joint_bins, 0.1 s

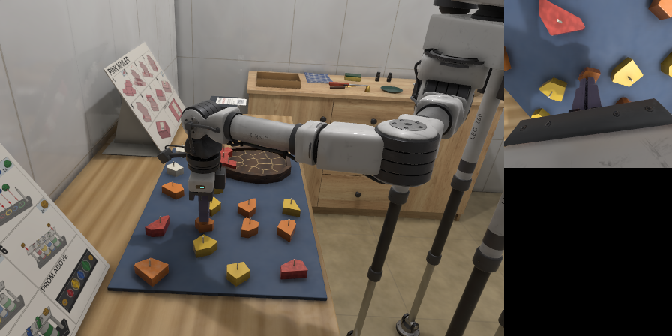R joints -39 92 94 94 88 86 149, 779 -75 45, 0 -1 -100, -39 -92 1, 2. Torso joints 643. Base. Camera 967 584 531, -36 -80 -47, -92 39 5

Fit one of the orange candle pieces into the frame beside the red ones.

128 128 128 128 128 128 128 0 128 128 128 128
